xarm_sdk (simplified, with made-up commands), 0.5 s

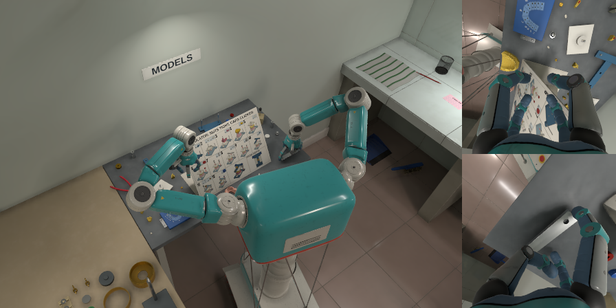R 396 -202 25, 0 0 -100, 97 25 0, 0, tips 0 24 85, 69 0 122, 0 37 124, -64 0 123. L 327 345 200, 0 0 -100, 21 98 0, 40, tips 0 27 123, 27 0 123, 0 -27 123, -27 0 123. Base. Camera -648 523 1474, 60 -23 -77, -34 -94 2
right.set_servo_cartesian([395.6, -201.7, 24.7, -179.8, 0.1, 104.4])
right.set_gripper_position(3)
right.move_thumb(0.0, 23.6, 85.1)
right.move_index(68.9, 0.0, 122.4)
right.move_middle(0.0, 37.4, 123.7)
right.move_ring(-64.5, 0.0, 122.9)
left.set_servo_cartesian([327.4, 345.3, 199.5, 179.8, 0.0, 168.0])
left.set_gripper_position(272)
left.move_thumb(0.0, 26.7, 123.3)
left.move_index(26.8, 0.0, 123.0)
left.move_middle(0.0, -27.0, 123.2)
left.move_ring(-27.2, 0.0, 123.4)
base.move(0.0, 0.0, 0.0)

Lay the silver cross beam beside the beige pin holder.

right.set_servo_cartesian([472.0, -191.4, 82.9, -179.7, 0.1, 91.9])
right.set_gripper_position(17)
right.move_thumb(0.0, 23.7, 85.5)
right.move_index(60.5, 0.0, 124.3)
right.move_middle(0.0, 39.6, 122.9)
right.move_ring(-55.6, 0.0, 124.5)
left.set_servo_cartesian([327.5, 345.4, 199.5, 179.8, 0.0, 168.0])
left.set_gripper_position(273)
left.move_thumb(0.0, 26.6, 123.3)
left.move_index(26.9, 0.0, 122.6)
left.move_middle(0.0, -26.9, 123.3)
left.move_ring(-27.9, 0.0, 123.1)
